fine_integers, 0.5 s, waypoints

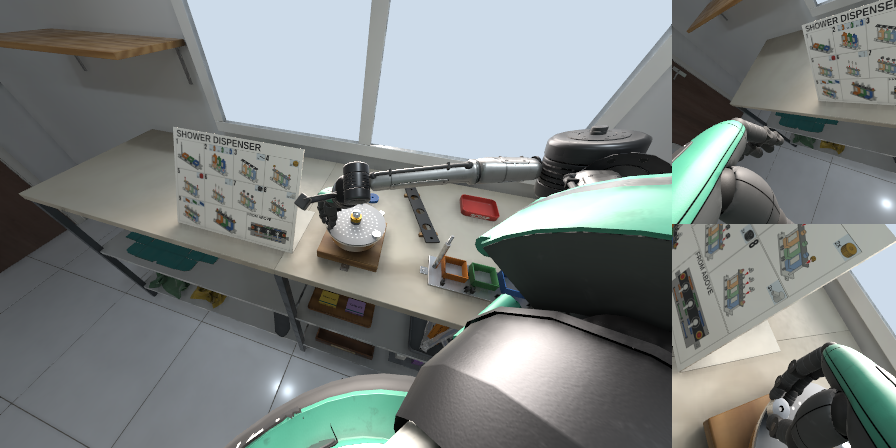R 455 -261 110, 0 0 -100, 99 -15 0, 13, tips 15 33 124, 24 59 125, 7 62 125, -10 42 56, -22 42 51. L 380 196 391, 0 0 -100, -100 0 0, 96, tips 15 12 123, 21 -106 124, 4 -106 125, -13 -107 122, -28 -104 102. Base. Head -32 45. Camera 82 -43 556, 58 -37 -72, -53 -85 2
45528,-26060,11041,23809,20489,-22,1267,1533,3286,12398,2414,5928,12533,682,6178,12532,-986,4187,5637,-2193,4171,5141,38036,19611,39116,22210,-22208,13,9600,1511,1200,12309,2106,-10570,12422,399,-10625,12528,-1252,-10686,12156,-2814,-10441,10219,0,0,0,-5566,7848

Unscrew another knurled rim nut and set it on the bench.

45443,-26204,11043,13433,28443,58,0,1575,5160,11801,2252,4992,12241,620,5149,12116,-1069,4240,5618,-2143,4117,5212,38040,19633,39114,22218,-22212,7,9600,1511,1200,12309,2106,-10570,12422,399,-10625,12528,-1252,-10686,12156,-2814,-10441,10220,-10,2,-1,-5570,7841
